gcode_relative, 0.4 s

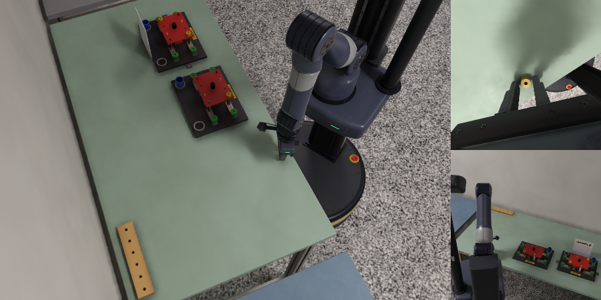R 322 -19 839, 0 0 -100, -79 -61 0, 26. Base. Camera 1019 263 2134, -39 -30 -87, -60 80 -1

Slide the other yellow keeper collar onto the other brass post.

G91 G1 X0.4 Y0.2 Z-5.3
